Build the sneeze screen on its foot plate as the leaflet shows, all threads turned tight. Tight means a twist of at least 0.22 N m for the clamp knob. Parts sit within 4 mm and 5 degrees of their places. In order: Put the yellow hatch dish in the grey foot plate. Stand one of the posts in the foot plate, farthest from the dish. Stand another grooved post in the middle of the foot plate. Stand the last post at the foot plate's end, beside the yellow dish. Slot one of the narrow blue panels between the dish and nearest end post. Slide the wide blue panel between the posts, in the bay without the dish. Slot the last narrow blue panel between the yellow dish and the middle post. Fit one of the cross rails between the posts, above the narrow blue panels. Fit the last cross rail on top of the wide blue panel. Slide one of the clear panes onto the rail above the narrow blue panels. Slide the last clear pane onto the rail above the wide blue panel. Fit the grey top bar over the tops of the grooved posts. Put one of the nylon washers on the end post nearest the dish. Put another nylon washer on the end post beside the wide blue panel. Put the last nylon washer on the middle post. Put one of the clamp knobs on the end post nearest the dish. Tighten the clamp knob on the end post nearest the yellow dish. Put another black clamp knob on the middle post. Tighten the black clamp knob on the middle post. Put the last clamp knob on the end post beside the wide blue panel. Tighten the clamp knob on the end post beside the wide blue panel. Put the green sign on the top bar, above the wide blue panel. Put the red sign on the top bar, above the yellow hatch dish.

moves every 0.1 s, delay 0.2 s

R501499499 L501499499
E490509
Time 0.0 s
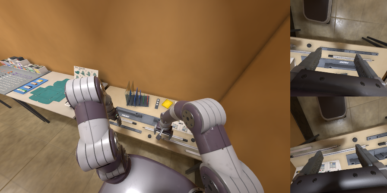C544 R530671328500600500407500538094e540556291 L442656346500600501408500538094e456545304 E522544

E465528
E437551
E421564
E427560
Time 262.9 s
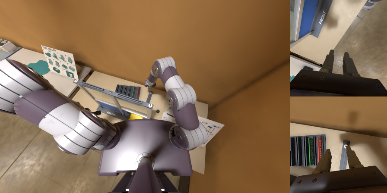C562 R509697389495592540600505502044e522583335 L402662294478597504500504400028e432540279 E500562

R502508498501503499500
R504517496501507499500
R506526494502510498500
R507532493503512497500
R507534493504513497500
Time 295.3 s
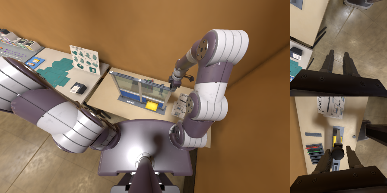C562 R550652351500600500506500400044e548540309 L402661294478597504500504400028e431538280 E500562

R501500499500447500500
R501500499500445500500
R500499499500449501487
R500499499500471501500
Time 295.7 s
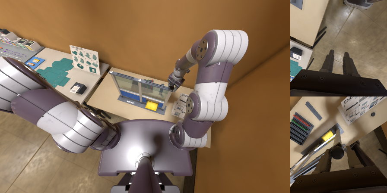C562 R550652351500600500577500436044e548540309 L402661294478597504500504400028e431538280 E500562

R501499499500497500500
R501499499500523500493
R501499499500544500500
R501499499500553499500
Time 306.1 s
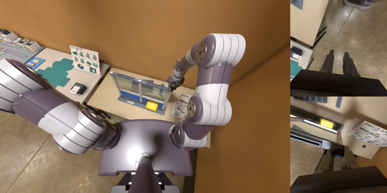C562 R550654351500600500598500518035e548542308 L402662294478597504500504400028e431540280 E500562

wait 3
R501500499500499500510
R501501499500493500500
R501500499501475499500
R501500499501456500500
R500499499500448500500
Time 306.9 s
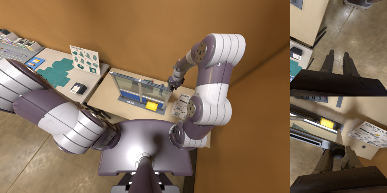C562 R550654351499600500598501520045e548542309 L402662294478597504500504400028e431540280 E500562

R500499499500446500500
R501499499500446500500
R501499499500446500500
R500499499500446501500
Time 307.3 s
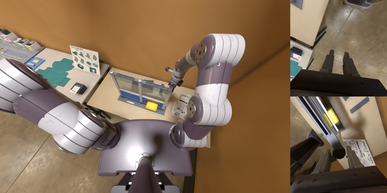C562 R550654351500600500557500582045e548542308 L402662294478597504500504400028e431540280 E500562

R500500499500447501500
R501500499500446500500
R501499499500445500500
R500499499500446500500
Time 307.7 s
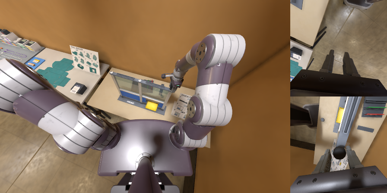C562 R550654351500600500480500598045e548542308 L402662294478597504500504400028e431540280 E500562

R500500499500446500500
R500500499500446500500
R501499499500446500500
R501499499500446500500
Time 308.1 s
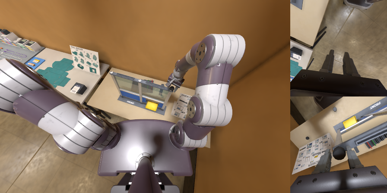C562 R550654351500600500414500552045e548542308 L402662294478597504500504400028e431540280 E500562

R500499499500446500500
R500499499500446500500
R501500499500446500500
R501500499500446500500
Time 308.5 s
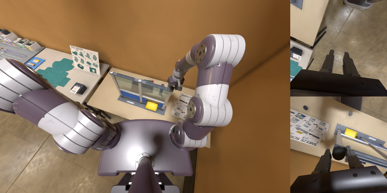C562 R550654351500600501404500472045e548542308 L402662294478597504500504400028e431540280 E500562

R500499499500447500500
R500499499500446500500
R501499499500445500500
R501500499500446500500
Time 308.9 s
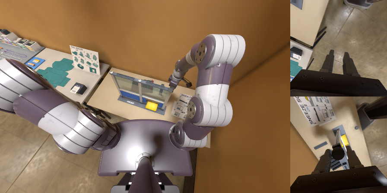C562 R550654351500600501446500416045e548542308 L402662294478597504500504400028e431540280 E500562

R500500499500446500500
R500499499500446500500
R501499499500446500500
R501499499500447500500
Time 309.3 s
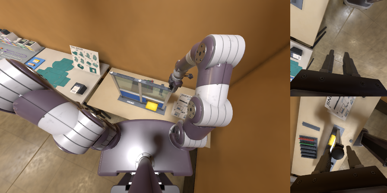C562 R550654351500600500535500406045e548542308 L402662294478597504500504400028e431540280 E500562

R500499499500450500486
R500500499500470501500
R501500499500496501500
R501500499500524500500
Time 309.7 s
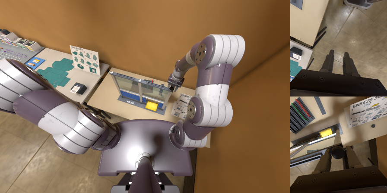C562 R550654351500600500588500452044e548542308 L402662294478597504500504400028e431540280 E500562

R501500499500545500493
R501500499500552500504
R501500499500554500500
R501500499500554499500
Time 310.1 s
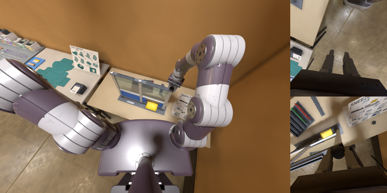C562 R550654351500600500577500436035e548542308 L402662294478597504500504400028e431540280 E500562

R501500499500554499500
R500500499500554500500
R501500499500554500500
R501500499500554500500
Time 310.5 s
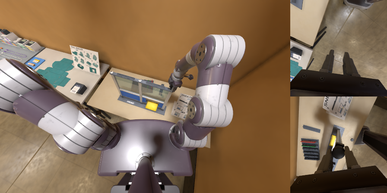C562 R550654351500600500506500400035e548542308 L402662294478597504500504400028e431540280 E500562

R501499499500555500500
R501499499500554500500
R501499499500554500500
R501499499500555499500
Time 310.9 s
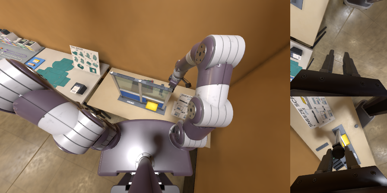C562 R550654351500600500431500428035e548542308 L402662294478597504500504400028e431540280 E500562

R501499499500554499500
R501499499500554499500
R501499499500554500500
R501499499500554500500
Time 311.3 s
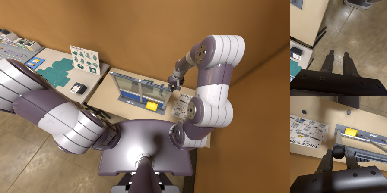C562 R550654351500600500400500502035e548542308 L402662294478597504500504400028e431540280 E500562

R501499499500555499500
R500499499500554499500
R500499499500554499500
R500499499500554499500
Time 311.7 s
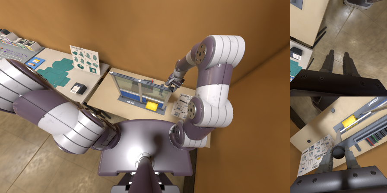C562 R550654351500600500434500575035e548543308 L402662294478597504500504400028e431540280 E500562

R501499498500554500500
R501499498500555500500
R500499499500554500500
R500499499500554500500
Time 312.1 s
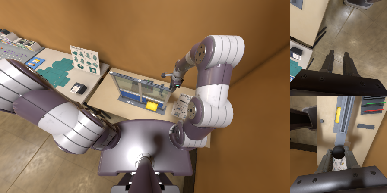C562 R550654351500600500509500600035e548543308 L402662294478597504500504400028e431540280 E500562

R500499499500555499500
R501499499500555499500
R501499499500550499500
R501499499501531500500
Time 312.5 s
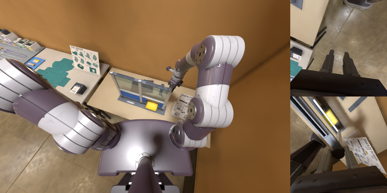C562 R550654351500600500580500560035e548543308 L402662294478597504500504400028e431540280 E500562

hold
R500499499500501499500
R500499499
hold
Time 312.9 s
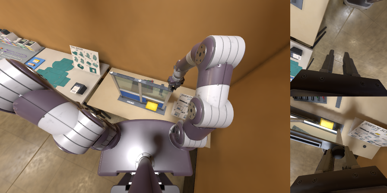C562 R550654351499600500599501516035e548543308 L402662294478597504500504400028e431540280 E500562

R501499499500500500510
R501499499500498500509
R501500499500493500500
R500500499500475500500
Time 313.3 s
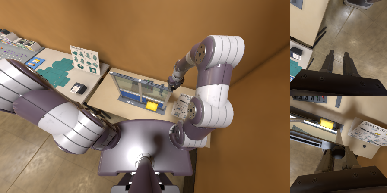C562 R550654351500600500599500516045e548543308 L402662294478597504500504400028e431540280 E500562

R500500499500456500500
R500500499501447500500
R501500499501446500500
R501499498500446500500
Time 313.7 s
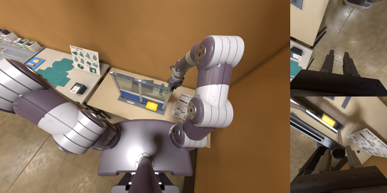C562 R550654351500600500586500551044e548543308 L402662294478597504500504400028e431540280 E500562

R500499499500446500500
R500499499500446501500
R501499499499446501500
R501500499500447500500
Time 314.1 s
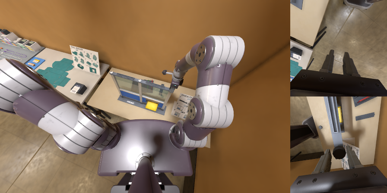C562 R550654351500600501521499598044e548543308 L402662294478597504500504400028e431540280 E500562

R500500499500446500500
R500499499500446500500
R501499499500446500500
R501499499500446500500
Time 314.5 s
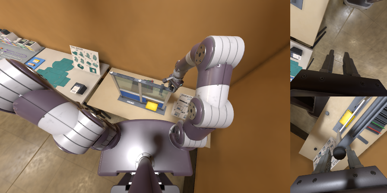C562 R550654351500600500443500582044e548543308 L402662294478597504500504400028e431540280 E500562

R500499499500446500500
R500500499500446500500
R501500499500445500500
R501499499500446500500
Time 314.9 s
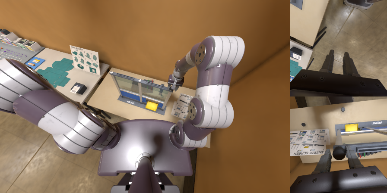C562 R550654351500600500401500514044e548543308 L402662294478597504500504400028e431540280 E500562

R500499499500446500500
R500499499500446500500
R500499500500446500500
R501500499500446500500
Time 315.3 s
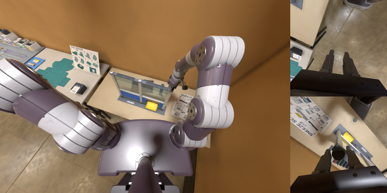C562 R550654351500600500417500445044e548543307 L402662294478597504500504400028e431540280 E500562

R501500499500446500500
R501499499500446500500
R500499499500446500500
R500499499500446500500
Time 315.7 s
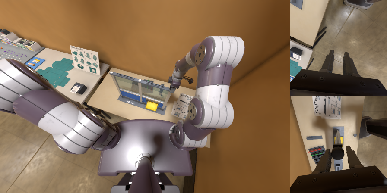C562 R550654351500600500493500400044e548543308 L402662294478597504500504400028e431540280 E500562

R500499499500446500500
R501500499500446501500
R501500499500450501482
R501499499500470500500
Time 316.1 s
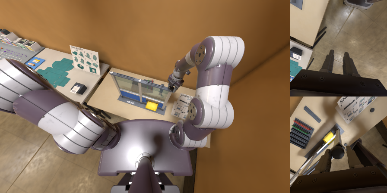C562 R550654351500600500561500421044e548543307 L402662294478597504500504400028e431540280 E500562

R500499499500496500500
R500499499500523500500
R501499499500544500500
R501499499500552500500
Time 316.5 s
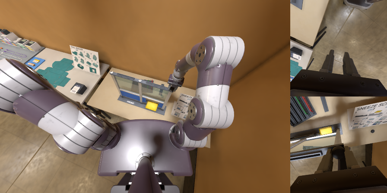C562 R550654351500600500593500464035e548543307 L402662294478597504500504400028e431540280 E500562

R501499499500552499500
R501499499500553499500
R501499499500553499500
R501499498500552500500
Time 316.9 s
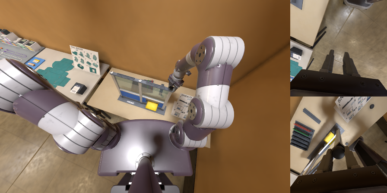C562 R550654351499600500555501416035e548543308 L402662294478597504500504400028e431540280 E500562

R501499498500552500500
R501499499500553500500
R501499499500553500500
R501499499500553499500
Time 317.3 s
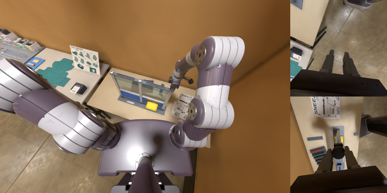C562 R550654351500600500469500405035e548543307 L402662294478597504500504400028e431540280 E500562

R501499499500553499500
R501499499500553500500
R501499499500553500500
R501499499500553499500
